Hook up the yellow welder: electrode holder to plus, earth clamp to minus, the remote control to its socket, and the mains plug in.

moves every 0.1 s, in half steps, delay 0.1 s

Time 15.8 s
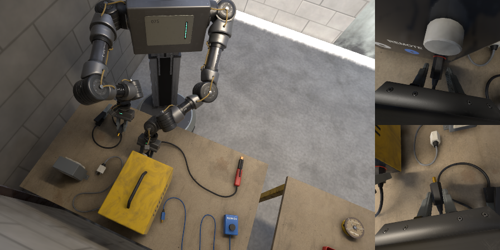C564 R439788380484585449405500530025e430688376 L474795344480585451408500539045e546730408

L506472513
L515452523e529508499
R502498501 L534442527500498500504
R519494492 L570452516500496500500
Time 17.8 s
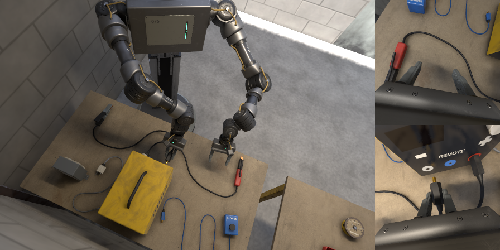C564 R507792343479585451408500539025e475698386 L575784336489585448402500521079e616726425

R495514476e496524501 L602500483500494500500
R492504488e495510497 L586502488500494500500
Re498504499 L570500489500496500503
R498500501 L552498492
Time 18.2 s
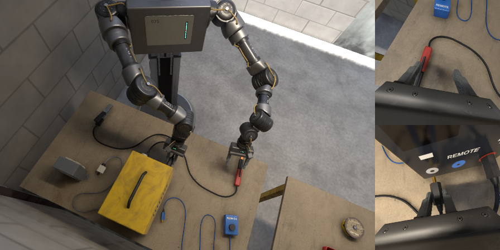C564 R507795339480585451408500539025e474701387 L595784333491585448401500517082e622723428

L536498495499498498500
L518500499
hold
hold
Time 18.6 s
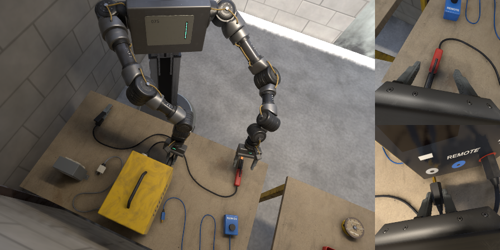C564 R507795339480585451408500539025e474701387 L601784332492585448401500516082e623722428

hold
hold
R498498494
R496500489501500502500e501510502
R495500485e496514501
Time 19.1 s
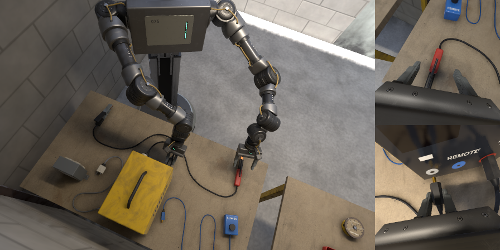C564 R507795338479585451408500539025e474701387 L601784332492585448401500516082e623722428

R493500485e496512499
R493498485
R493498485
R493498483
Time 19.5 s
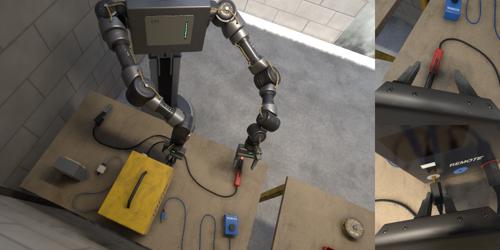C564 R505795335479585451408499539025e473703386 L601784332492585448401500516082e623722428

R492498480
R487498473
R484500463
R484500461
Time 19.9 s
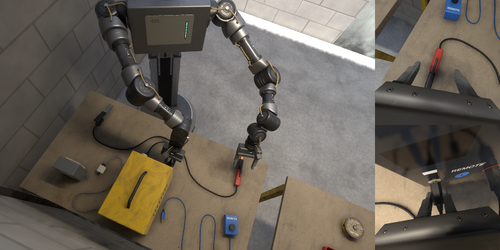C564 R505795332479586453408499539025e473703387 L602784333492585448401500516082e623722428

R480500456
R480500456
R485500465
R489500476e489508497
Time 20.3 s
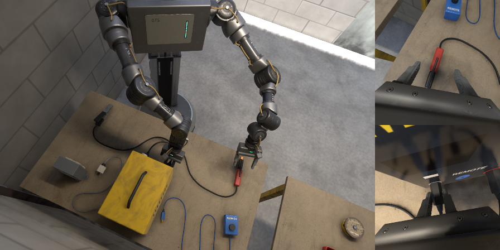C564 R504795331479586454408499539025e473704387 L602784333492585447401500516082e623722428

R495500489e489508497 L498504492
R498500499
R499498504
R499498504
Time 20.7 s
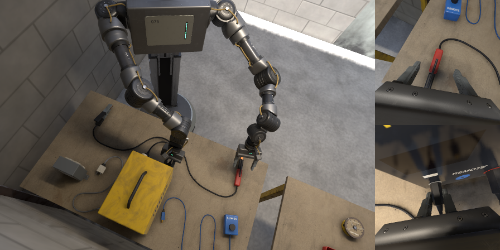C564 R504795331479585452408499539025e471704386 L601785331492585448401500516082e622722428

R499498504
hold
hold
hold
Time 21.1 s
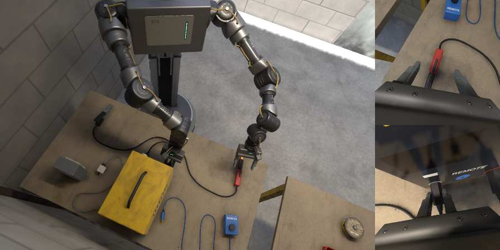C564 R504796331479585451408500539025e471705386 L601784331492585448401500516082e623722428

R499498502500502500520
R498498501
hold
R501496502
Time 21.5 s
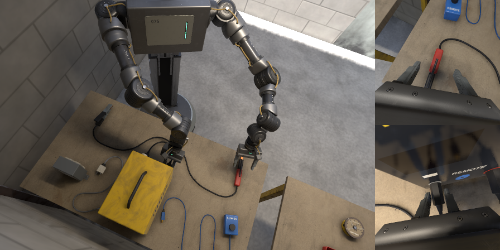C564 R504795331479585451408500539045e471705386 L601784332492585448401500516082e623722428

R504486507
R505470517500498500500
R506450532500496500500
R502438547500492500508
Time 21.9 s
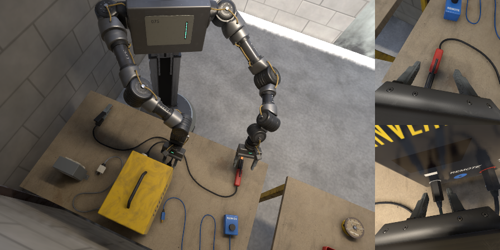C564 R505790335480585451407500538045e469700384 L601784332492585448401500516082e623722428

R483448560502480499500e449438472
R460470567504468499512e425442469
R444490570504462501500
R443498568506462500505
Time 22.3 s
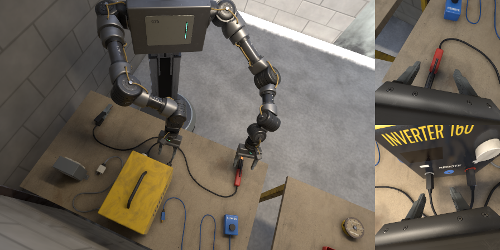C564 R499782348490585449402500519060e455690378 L601784332492585448401500516082e623722428

R450500561506464500500
R454500556504468501503
R460500548504474499500
R468500539504478499500
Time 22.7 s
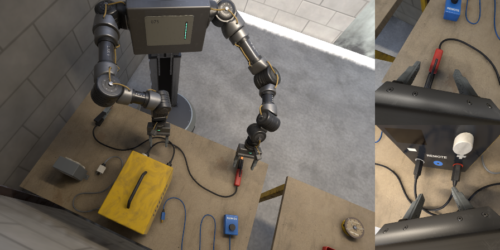C564 R489782359502587450400500496068e440688376 L601784332492585448401500516082e623722428

R477500528502484499500
R483500520502488501500
hold
R497500503500498500503
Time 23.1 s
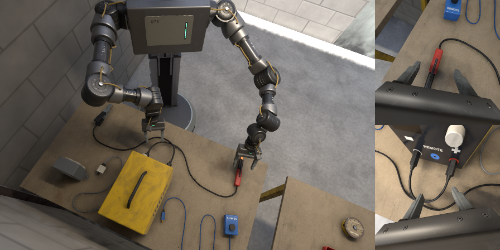C564 R485782364506588452401500487068e435687376 L601784332492585448401500516082e623722428

hold
hold
hold
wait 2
B501500496
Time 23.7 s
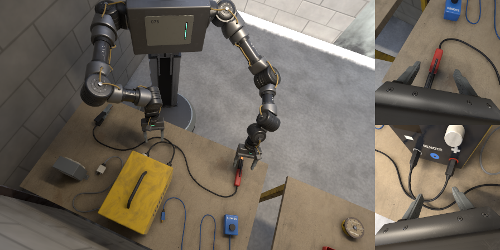C564 R485782364506587452401500487071e434687376 L601784332492585448401500516082e623722428

B506500485
R500500500 B512500469
R497502497 L494502494 B517499454
R494504495 B521499442
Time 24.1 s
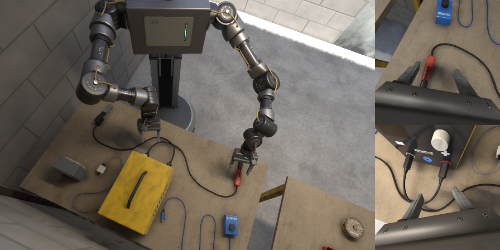C564 R475782361502587451400500495071e425687377 L588784319487585449403500524082e617722413

B525499435
R496500499 L498498499500500500500 B526498432
L498498501 B526498431
B524498437
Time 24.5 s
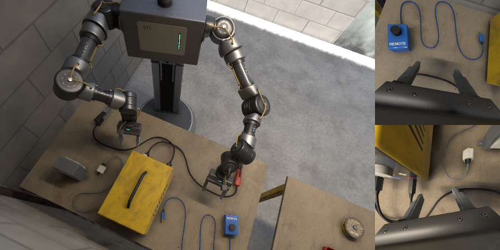C564 R447782356492587452401500516071e401687383 L548784292477585453410500544082e597722378

L501500502 B520499447
B515499459
L506498505 B511499472
R506498505 L507496504 B505500488
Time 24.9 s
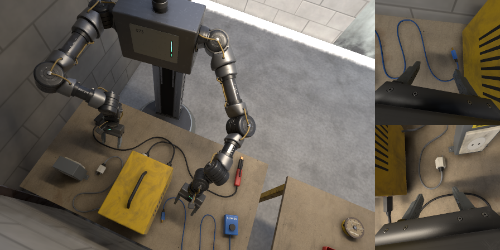C564 R429782357486587454404500529071e387687389 L521785279471585456417500556082e580722358

R506498500 L507498504
hold
R502498501 L502498501
hold
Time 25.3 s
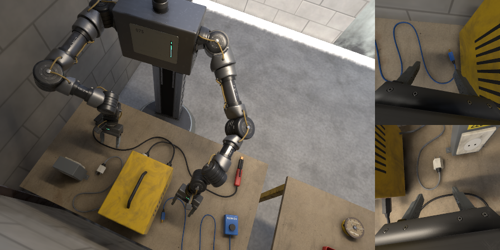C564 R430782357486587453404500529071e388687389 L522784280471585456417500556082e581722358

hold
hold
hold
hold
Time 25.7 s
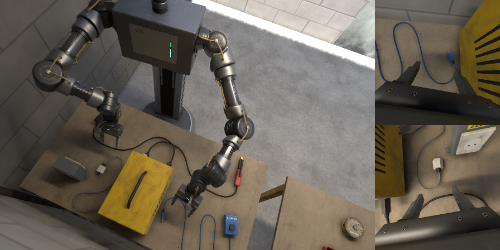C564 R429782357486587454404500529071e388687389 L521784279471585456417500556082e581722358

R495504489 L488508493
R487510477 L472518484
R477518459 L455528476
R471524446 L451534471500502500500
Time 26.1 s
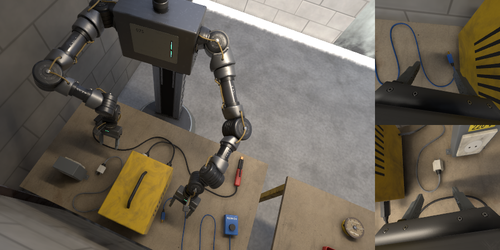C564 R427784352486587454404500529071e386689390 L517788276470585456417500556082e574723356

R469526439500502500500 L457530476
R468526437 L469518482
R472522442 L485510492
R477520453
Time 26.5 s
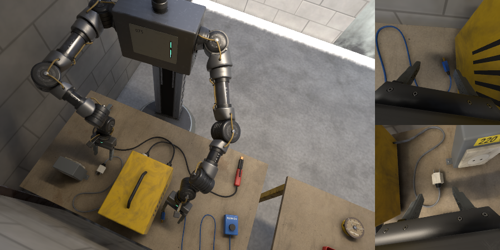C564 R421789339485588454405499530071e384693391 L510792272470585457417500556082e564723354

R483514465
R488510474
R494504487
hold
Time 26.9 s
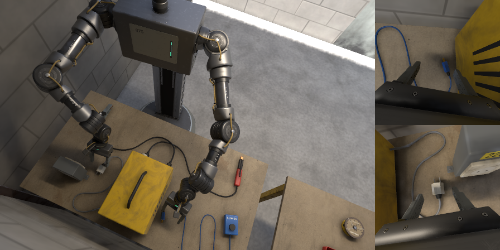C564 R418792334485588454405500530071e384695391 L510792272470585456417500556082e564723354

hold
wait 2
R498500501 L486514494
Re501492498 L473530487
L471540488
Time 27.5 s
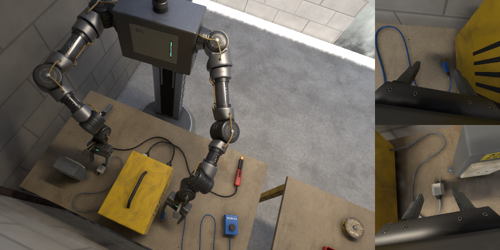C564 R418792334485587454405500530071e384694391 L508794272470585456418500557082e560723354

L481542491
L490540495
L498538499
L500532500
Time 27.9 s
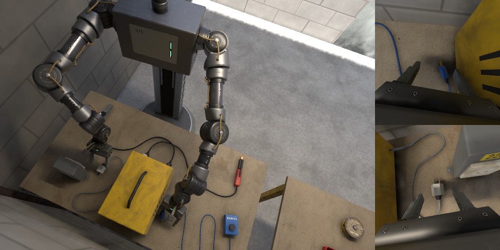C564 R418792334485587454405500530071e384694391 L504803270470585457418500557082e550724354

L500526500
L500514500
hold
hold
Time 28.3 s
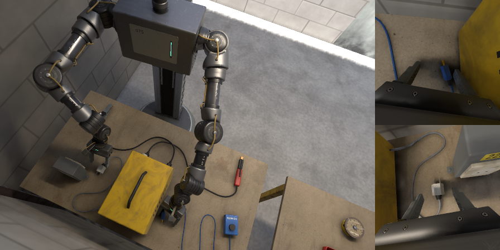C564 R418792334485587454405500530071e384694391 L504807270470585456417500557082e547725354

L500498500500500500460
L500500500500500500460
L498500501500500500460
L498500501500500500460
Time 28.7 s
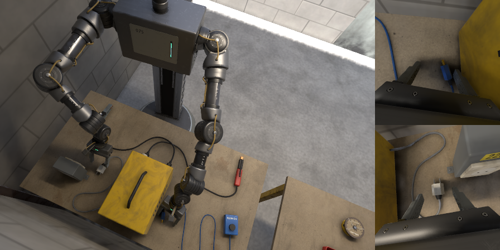C564 R418792334485587454405500530071e384694391 L505807270470585456417500556071e547725354

L500498500500500500460
L500498500500500500460
L500500500500500500464
hold
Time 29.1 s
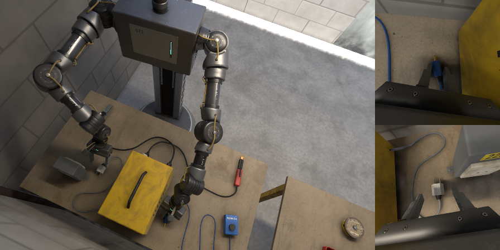C564 R418792334485587454405500530071e384694391 L504807270470585456417500556019e547725354

L500502500
hold
hold
L511482503
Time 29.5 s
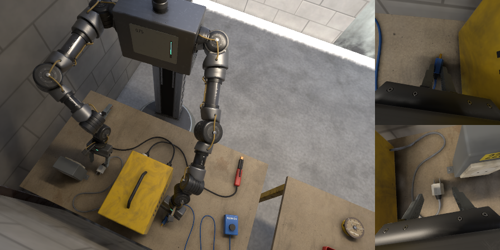C564 R418792334485587454405500530071e384694391 L504807270470585456417500556018e546725354

L523458506500498500500
L538428509
L550412518500498500500
L559414541500496500500
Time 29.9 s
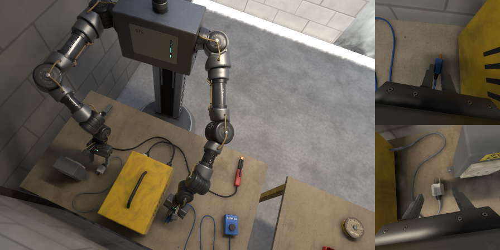C564 R418792334485587454405500530071e384694391 L511794272471585456417500555018e565724354

L560428567501494502500
L560454594501494502500
L557476612502494499500
L555492623502494499500
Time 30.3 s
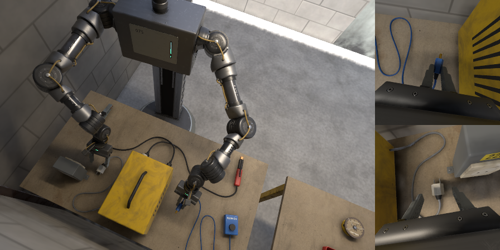C564 R418792334485587454405500530071e384694391 L524784290473584454414500551018e589724363

L550498623502494499500e590514562
L543500627502492499500
L533500628502492501500
L511502631501492502500
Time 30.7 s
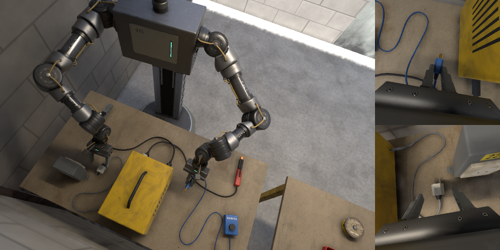C564 R418792334485587454405500530071e384694391 L532783315475585453412500547018e606726375

R500500500 L485502628502492499500
L444504609502490499500e456502465
L411504584502490499500e404486419
L395504561502492499500e370472398
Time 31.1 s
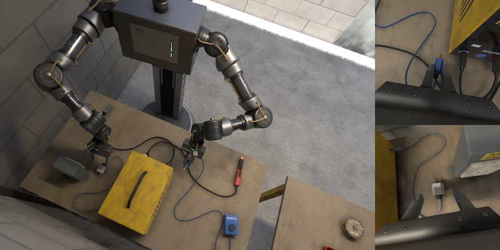C564 R418791334485587454405500530071e384694391 L523783338478584451409499541018e600726370

L398502542502494499500e353446395
L406506533e346426407
L415522528499496498500e349438431
L422538524499494498500e361462457
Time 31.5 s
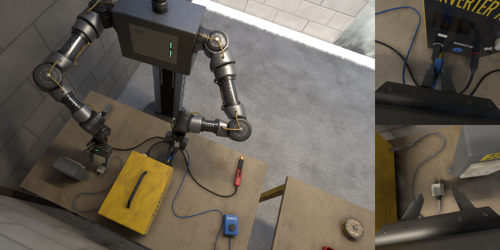C564 R418792334485587454405500530071e384694391 L503786346479584451407500538018e570714352

L437546513e400482481
L454542500e441488491
L473526487e475488495
L486512483e494488495
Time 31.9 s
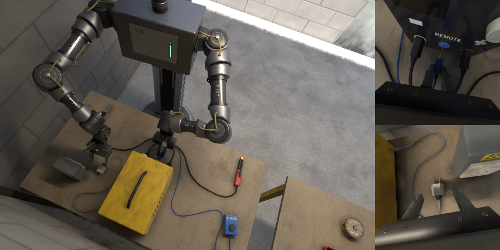C564 R418792334485587454405500530071e384694391 L493794346481585450407501536018e555711349

L495502489501500502500
L499500496
hold
hold
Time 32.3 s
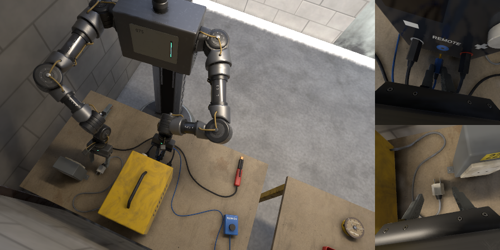C564 R418792334485587454405500530071e384694391 L492794344481585450407500536018e555710348

hold
R500506500500502500500 L496500495
R499514498 L493500490
R499522496500504500500 L491500486
R498526494500504500500 L493498485
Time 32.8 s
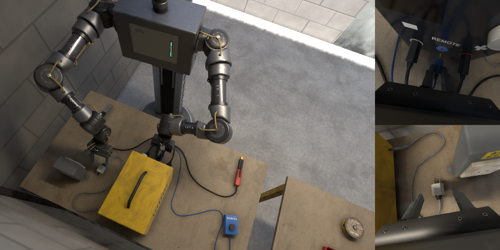C564 R418794333485587454405500531071e385696391 L491794343481585450407500536018e555710348

R498528494500504500500 L493498485
R498530492500504500500 L493498485
R498530494500504500500 L493500483
R501528496500504500500 L492498481500500500500
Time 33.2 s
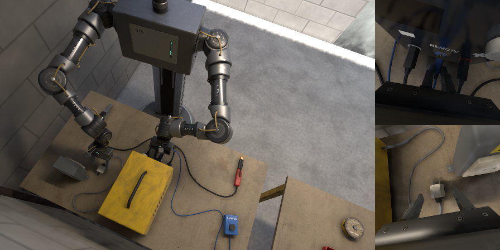C564 R417800332483588455406500534071e388701390 L490794340481585451407500536018e555710348

R498522494500504500500 L490498476
R496522495 L487500473
R498520494500502500500 L489500472
R498518492500502500500 L488500468
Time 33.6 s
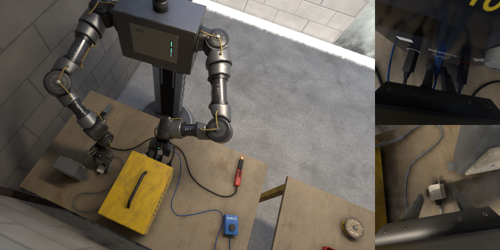C564 R417804331482587455407500536071e390704390 L489794338481586452407500536018e555709348

R498516492
R498512492500502500460
R499508496500502500460 L495498483
R499504496500500500460 L497498490
